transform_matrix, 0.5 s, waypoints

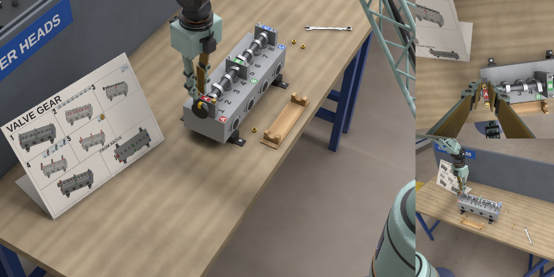R 763 -6 202, 0 0 -100, -26 -96 0, 20. Camera 59 1106 1438, 35 -58 -74, -86 -51 0
matrix: 0.964 -0.265 0.002 0.763 -0.265 -0.964 0.002 -0.006 0.001 -0.002 -1.000 0.202; gripper: 0.020

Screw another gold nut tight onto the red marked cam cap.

matrix: 0.858 0.513 -0.001 0.763 0.513 -0.858 0.003 -0.006 0.001 -0.003 -1.000 0.203
